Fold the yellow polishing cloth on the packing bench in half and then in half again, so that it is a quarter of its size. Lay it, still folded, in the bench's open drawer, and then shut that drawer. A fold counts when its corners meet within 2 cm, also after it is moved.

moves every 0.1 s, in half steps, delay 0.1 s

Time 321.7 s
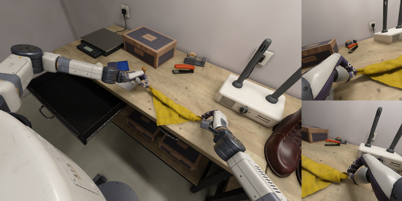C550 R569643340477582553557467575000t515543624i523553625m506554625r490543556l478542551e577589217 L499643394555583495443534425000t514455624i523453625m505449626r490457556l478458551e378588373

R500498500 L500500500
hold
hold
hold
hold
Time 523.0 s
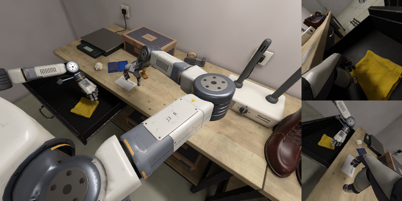C550 R480631391500600500421500561067t515506625i521588626m504588625r491533567l480535561e541568309 L408680398500600500418500558021t515471625i524436625m507435625r490460567l479461560e330612366

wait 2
Le503516492
Le507534483
Le510542479
Le512542478
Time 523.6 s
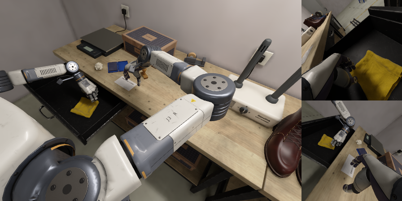C550 R480631391500600500421500561067t515506625i521588626m504588625r491533567l480535561e541568309 L408680398500600500418500558021t515471625i524436625m507435625r490460567l479461560e330615364

Le514544476
Le518544477
Le523544476
Le525542476
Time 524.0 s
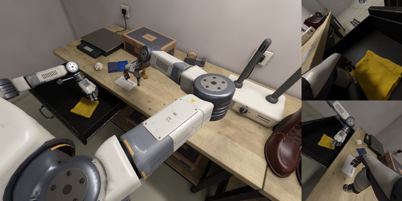C550 R480631391500600500421500561067t515506625i521588626m504588625r491533567l480535561e541569309 L408680398500600499418500558021t515471625i524436625m507435625r490460567l479461560e333624359

Lt500502499i500497500m500498500e529542475
L500486500t500506499i500493500m500494500
L498464498t500506500e505504497
L495436495e489490504
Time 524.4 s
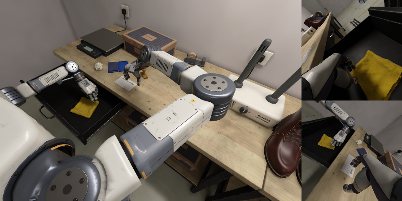C550 R480631391500600500421500561067t515506625i521588626m504588625r491533567l480535561e541569309 L408679398500600499418501558026t515473624i524433625m507433625r490460567l479461560e338632355

L488416486
L480408476499494496500
L474414465500486488500
L466434453500478480500
